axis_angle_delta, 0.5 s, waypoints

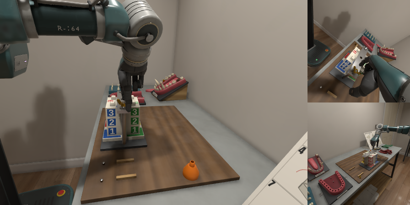R 461 -353 996, 0 0 -100, 7 100 0, 53, tips 15 1 124, 15 94 125, 6 44 74, -10 40 66, -21 39 59. Camera 377 -785 1151, 34 88 -34, 94 -35 5

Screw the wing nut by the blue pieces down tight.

position: 0.8 -3.7 -0.1; rotation: -0.95 0.32 0.06 0.2; thumb: 0.1 0.0 0.0; index: 0.0 0.0 0.0; middle: 0.0 0.0 0.0; ring: 0.0 0.0 0.0; little: 0.0 0.1 -0.1
